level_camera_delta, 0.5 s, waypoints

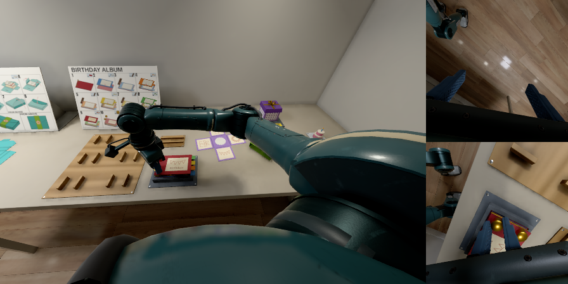R -200 413 297, 0 100 0, -70 0 71, 21. L -553 234 -277, 0 100 0, -84 0 -54, 110. Base. Head -33 44. Camera 470, 0 69 72, 100 0 0

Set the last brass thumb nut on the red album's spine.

R501503500500507500510 L500500500 B500500500
